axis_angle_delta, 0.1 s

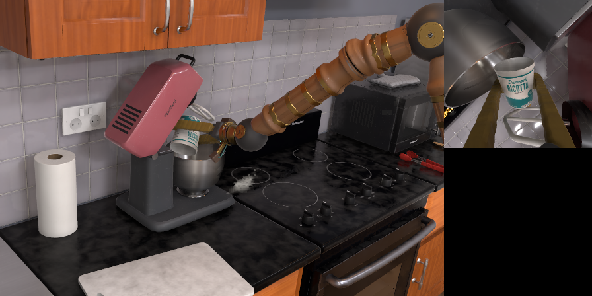R 1028 172 238, 96 -1 -27, 18 80 58, 86. Camera -183 1186 806, 66 -66 -36, -68 -73 8

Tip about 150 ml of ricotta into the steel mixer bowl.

position: -0.5 -0.9 -1.7; rotation: 0.00 0.95 -0.30 1.1; gripper: 7.6
